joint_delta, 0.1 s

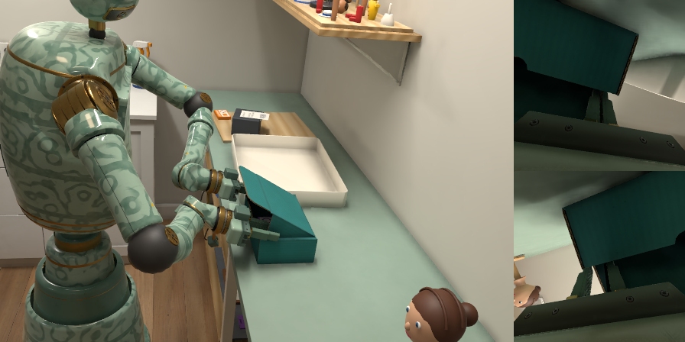R joints 44 49 -85 119 -12 -88 130, 502 -210 91, 97 -5 -24, 7 100 7, 26. L joints 70 8 -114 100 27 -123 160, 503 -5 94, 97 2 -24, -4 100 -8, 2. Torso joints 312. Base. Camera 204 -1236 784, 20 87 -44, 98 -18 10

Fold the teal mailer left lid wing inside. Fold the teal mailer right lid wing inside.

R484508503523497482500500 L499500502499504500499498 B500500500
